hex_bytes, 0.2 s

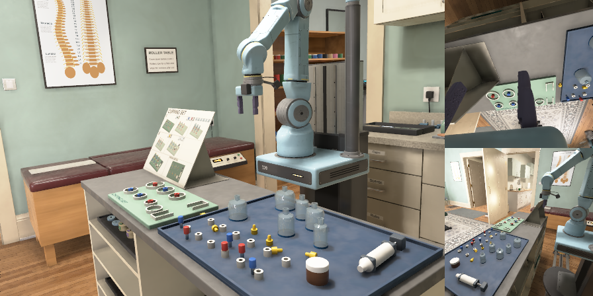R 104 108 1235, 0 100 0, 57 0 -82, 72. Base. Camera 373, -1 18 98, 100 6 0

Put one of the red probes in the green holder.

8008008008008008000007FF972800
